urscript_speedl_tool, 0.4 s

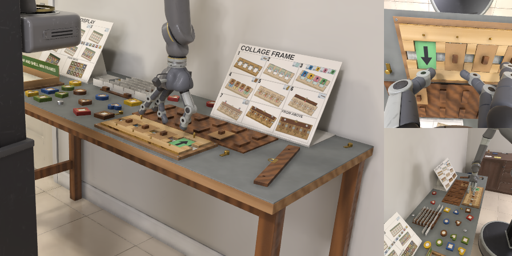R -28 474 1494, 0 100 0, -75 0 67, 58, tips 0 -42 176, 30 118 162, 0 39 178, -30 117 163. Base. Camera 539, 2 32 95, 100 -6 0

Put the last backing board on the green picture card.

speedl(in_tool([-0.194, -0.147, -0.005, 0.00, 0.00, 0.00]), a=5)
rq_move(156)
set_thumb([0.000, -0.003, 0.000])
set_index([0.000, 0.005, -0.006])
set_middle([0.000, 0.000, 0.000])
set_ring([0.000, 0.008, -0.006])
set_base([0.000, 0.000, 0.000])
